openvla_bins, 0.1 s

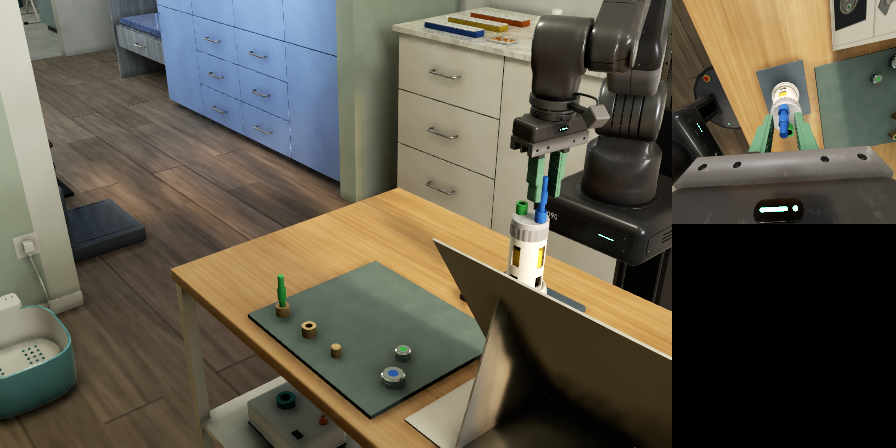R 317 -51 1106, 2 89 45, -87 24 -42, 28. Base. Camera 680, -3 -89 -45

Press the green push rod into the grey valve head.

127 118 123 128 128 128 64 128 128 128
